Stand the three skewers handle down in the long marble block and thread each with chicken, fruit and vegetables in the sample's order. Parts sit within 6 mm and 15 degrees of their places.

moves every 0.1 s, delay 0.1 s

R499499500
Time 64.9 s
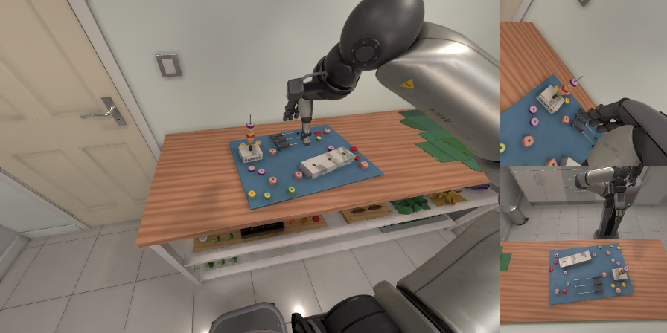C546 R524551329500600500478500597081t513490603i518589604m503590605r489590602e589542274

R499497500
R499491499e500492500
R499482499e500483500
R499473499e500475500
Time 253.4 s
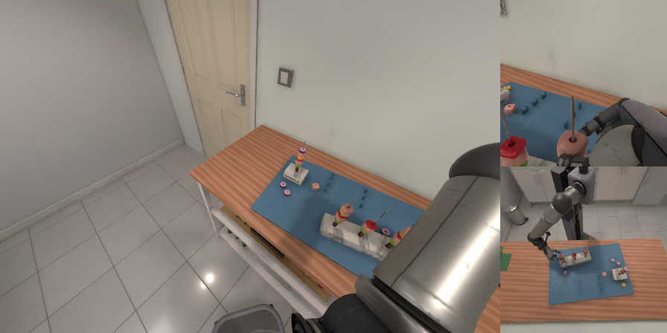C546 R615619298441569541557500582014t515521604i513555605m506538553r492537547e581541285

Rt500498500i500502500
R499501501t499497500i500503500
Rt499496500i500504500
Rt498496500i500506500m500499504r500499504
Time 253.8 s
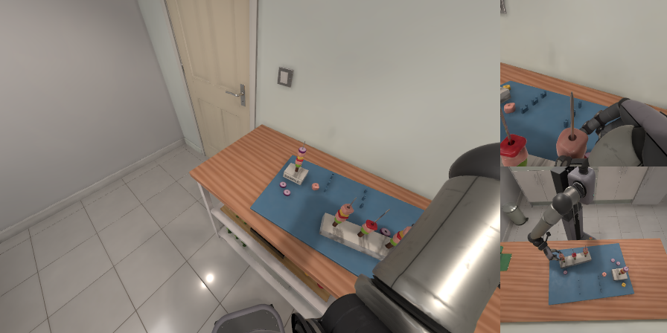C546 R614620298441569541557500582020t515516604i513560605m506538553r492537547e580541284

Rt498498500i500504500m500498506r500497505
Rm500498506r500498506
R503498497t498497500i500504500m499500505r500499504
R510497493499499499500m499500504r500500503
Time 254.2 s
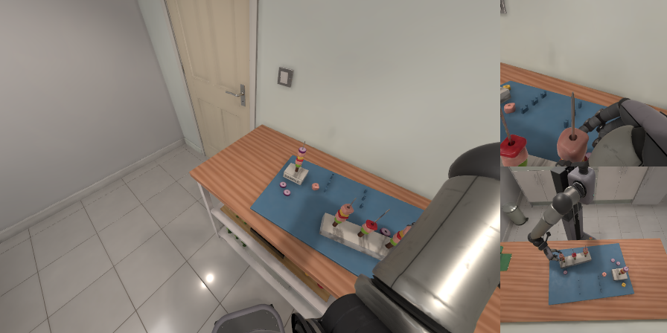C546 R615619298441569541557500582024t513514604i513565605m505536560r492534553e580541284

R518497490499495497500r500500502
R526500490498490494500m500500502
R527506497498485491500r500500501
R523515508497483489500
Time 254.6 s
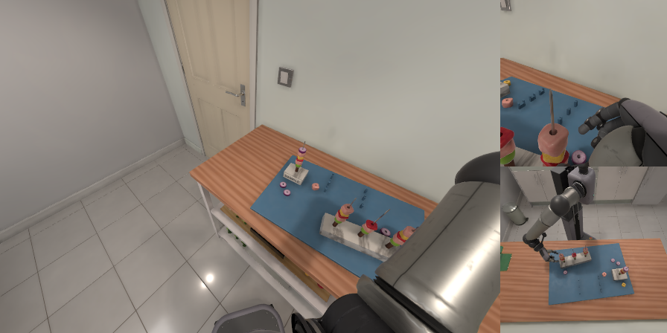C546 R622620295441573534549499587027t513512604i513567605m505536562r492534555e585545282

R516523518497482489500
R510527524497482488500
R507528527497481488500
R505528528497481488500
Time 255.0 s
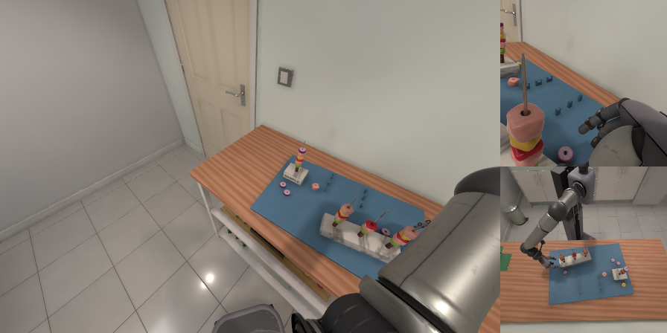C546 R628630302446583517525497597027t513512604i513567605m505536562r492534555e588552282

R504529528497481488500e507524505
R504530528497481488500e505525505
R502530525498482488500e505525505
R499529521498483489500
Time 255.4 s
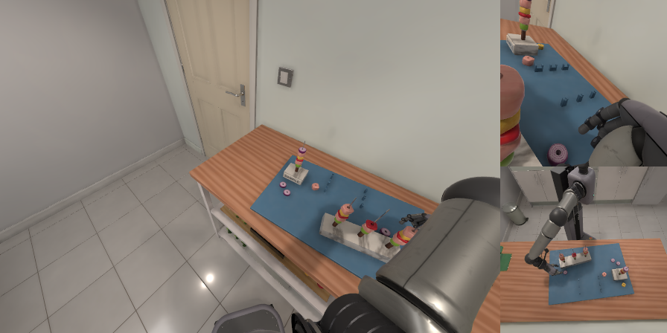C546 R629640311456590503503498600027t513512604i513567605m505536562r492534555e590559284

R496526515498486491500
R493522509498490494500
R493516504499495496500
hold
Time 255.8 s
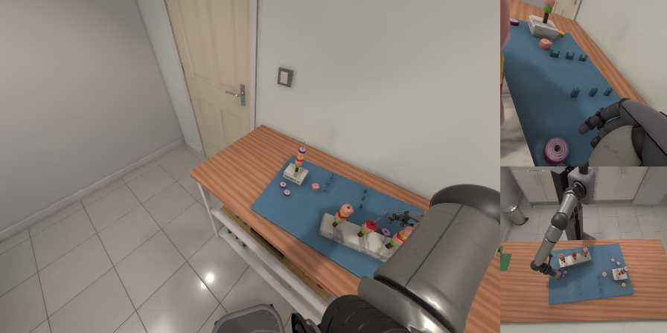C546 R628648314462592497492500600027t513512604i513567605m505536562r492534555e590564285

hold
hold
hold
R496504499
R494508499
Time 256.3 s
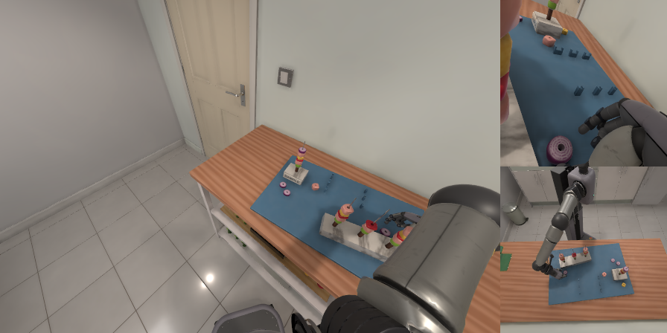C546 R628649314463593497491500600027t513512604i513567605m505536562r492534555e590564285

R492511499
R492511499t500504500i500496500
R493509499t500505500i500495500
R496507499t500505500i500495500
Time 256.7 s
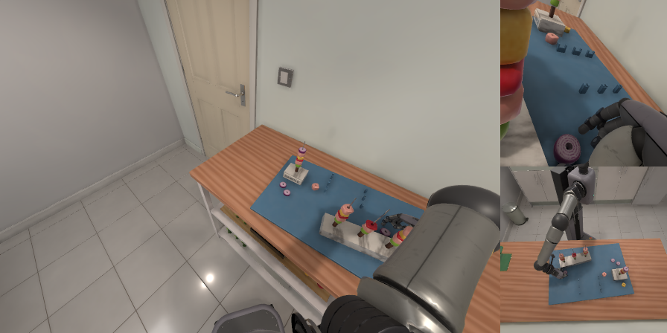C546 R626652314463593496492500600024t513514604i513565605m505536562r492534555e590565285

R497503500t500504500i500495500
R498501500t500504500i500495500
Rt500504500i500495500
R499498500t500504500i500494500
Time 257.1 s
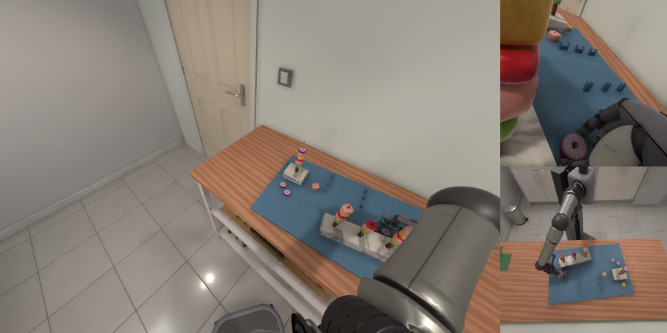C546 R625654314463593497492500600018t513518605i513560606m505536562r492534555e591566285

R500490499t500503499i500496499
R501478497500502500500t500508498i501491497m500500498r500500498
R503463494501508500500m500500497
R506452489500515500500t501505499i501496499r500500497e485468506
